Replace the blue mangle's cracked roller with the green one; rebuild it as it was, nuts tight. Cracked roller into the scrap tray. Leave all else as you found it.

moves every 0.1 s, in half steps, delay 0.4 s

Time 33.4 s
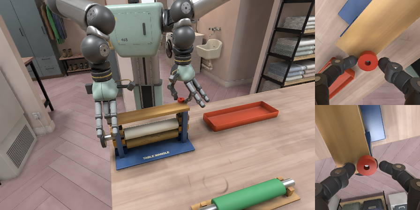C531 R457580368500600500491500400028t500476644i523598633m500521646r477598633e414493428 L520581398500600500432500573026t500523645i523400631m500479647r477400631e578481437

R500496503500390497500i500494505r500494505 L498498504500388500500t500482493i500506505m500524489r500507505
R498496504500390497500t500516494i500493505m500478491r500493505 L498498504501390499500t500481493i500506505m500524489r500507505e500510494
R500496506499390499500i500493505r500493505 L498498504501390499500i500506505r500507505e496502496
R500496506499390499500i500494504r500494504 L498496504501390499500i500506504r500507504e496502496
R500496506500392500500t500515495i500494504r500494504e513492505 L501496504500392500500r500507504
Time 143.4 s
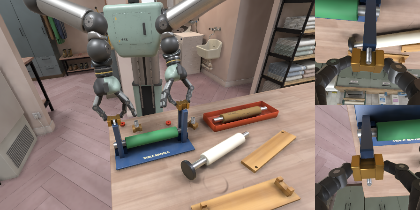C531 R455583376506597477596500527040t500471644i523578645m500528646r477578645e392488432 L520583397514584448597499526040t500530644i523422645m500472646r477422644e570482430

L498496504
L498494504
hold
hold
hold
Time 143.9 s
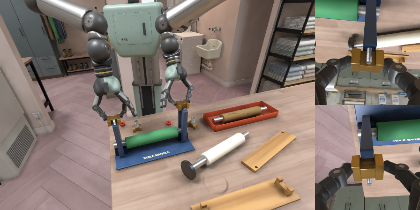C531 R455583376506597477596500527040t500471644i523578645m500528646r477578645e392488432 L520583396514584448597499526040t500530644i523422645m500472646r477422644e570482430

hold
L498492504
L497488506
L496486504e497490503
L497488503e496486504
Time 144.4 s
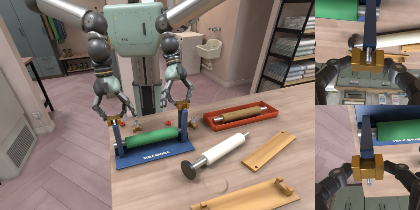C531 R455583377506597477596500527040t500471644i523578645m500528646r477578645e392488432 L520583397514584448597499526040t500530644i523422645m500472646r477422644e570482430

L497490503e497490503
Le499496501
hold
hold
L498496504
